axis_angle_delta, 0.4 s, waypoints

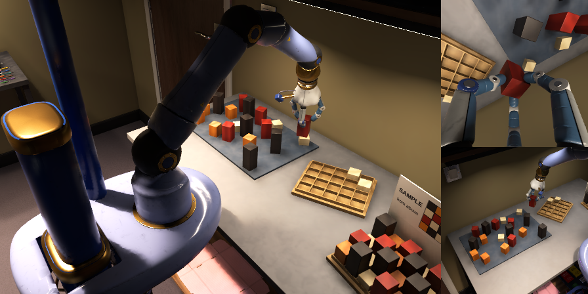R 645 67 168, 21 12 -97, 84 49 24, 37, tips 0 -25 145, 25 12 146, -24 12 145. Base. Camera -231 -653 817, 48 67 -57, 80 -60 -2

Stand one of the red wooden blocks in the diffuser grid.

position: 3.4 -14.2 -2.1; rotation: -0.04 0.06 -1.00 4.4; gripper: 2.3; thumb: 0.0 0.6 -0.2; index: -1.4 -0.4 -0.5; middle: 1.3 -0.4 -0.4
